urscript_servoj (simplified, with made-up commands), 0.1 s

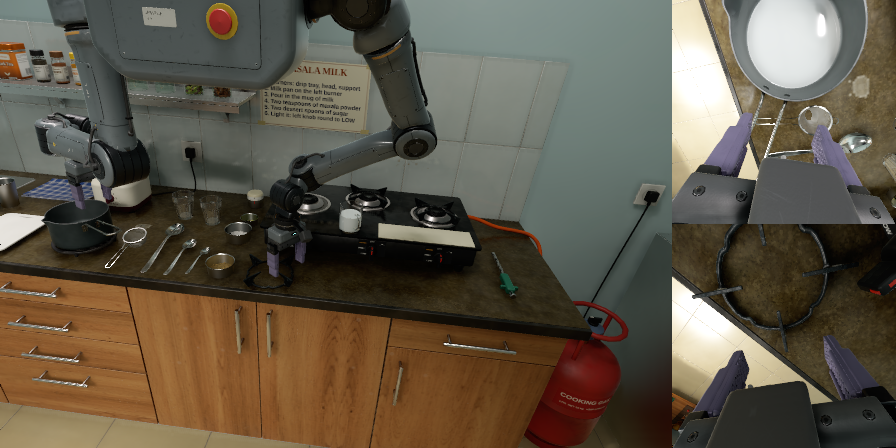R joints 30 29 -98 98 -49 -55 86, 175 -97 76, 0 0 -100, 82 -58 0, 87. L joints -6 -8 61 104 -67 -89 73, 241 484 180, 3 8 -100, 93 -38 0, 70. Torso joints 712. Base. Camera -712 -287 693, 88 6 -47, 10 -99 6
right: servoj([0.5241, 0.5147, -1.7071, 1.7080, -0.8585, -0.9527, 1.5013])
right: rq_move(19)
left: servoj([-0.1018, -0.1420, 1.0646, 1.8237, -1.1668, -1.5604, 1.2806])
left: rq_move(66)
set_torso([0.712])
set_base([0.000, 0.000, 0.0000])

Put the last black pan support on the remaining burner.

right: servoj([0.5136, 0.4868, -1.7442, 1.6114, -0.7440, -0.9123, 1.4194])
right: rq_move(110)
